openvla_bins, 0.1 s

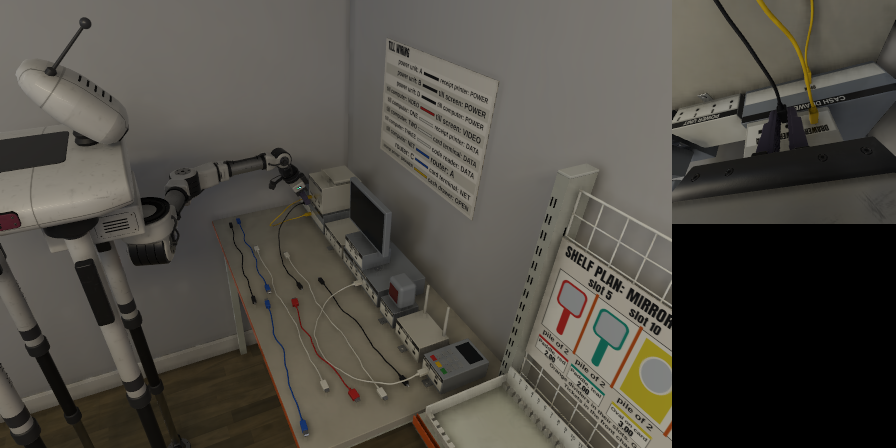R -120 -95 1838, 38 67 64, -39 -51 76, 12. Base. Camera 1850, 0 -84 -55

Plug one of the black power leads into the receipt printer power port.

130 127 129 128 128 129 0 128 128 128
